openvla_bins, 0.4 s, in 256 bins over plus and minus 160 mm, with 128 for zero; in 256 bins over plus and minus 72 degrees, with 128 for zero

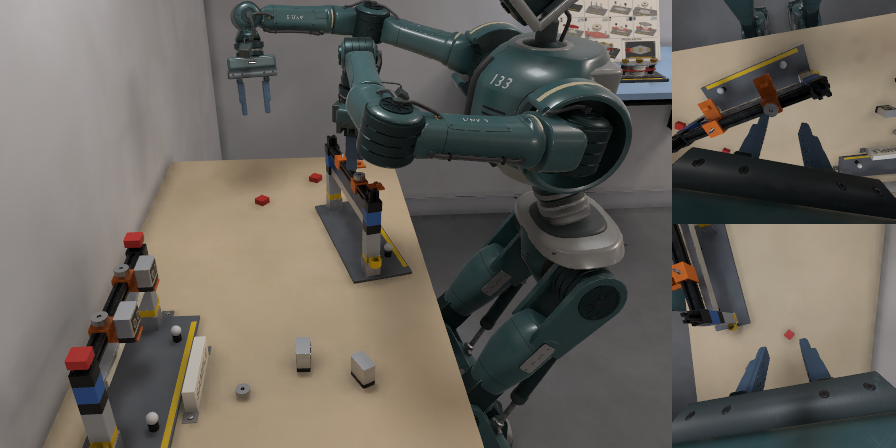R -190 -273 1408, 8 96 27, -96 14 -22, 43. L 39 -131 1194, 0 86 51, -32 49 -81, 42. Base. Camera 734, -1 -86 -51

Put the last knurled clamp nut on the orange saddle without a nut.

128 128 128 128 128 128 100 102 152 80 128 79 99 98 128 128 128
